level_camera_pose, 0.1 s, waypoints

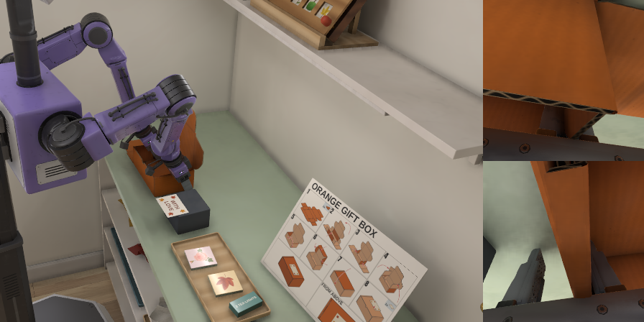R -95 1052 1487, 35 92 14, -48 5 88, 49. L -224 1052 1687, 39 90 22, -48 0 88, 7. Base. Camera 1874, 5 53 85, 100 -9 0
R476763622535592514452505588049 L444763672539590522452500588007 B500500500

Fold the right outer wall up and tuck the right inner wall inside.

R477766622539591513453507588049 L444763672539590522452500588017
